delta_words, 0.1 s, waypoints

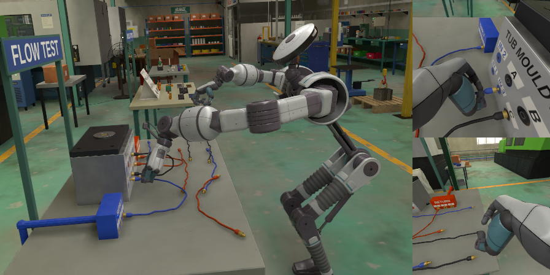R -53 467 2281, -18 84 -52, -94 0 33, 10, tips 24 37 133, 26 80 135, 9 54 93. L -297 617 1516, -54 82 18, -14 -30 94, 0, tips 24 -45 134, 28 -64 135, 9 -56 79. Base. Camera 667, -1 28 96, 100 5 0

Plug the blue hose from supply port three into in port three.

R right 0 tipnear 1 open 1t500500499i500500500m500500501 L left 14 tipaway 0 open 1t502482490i503513492m500500500 B500500499
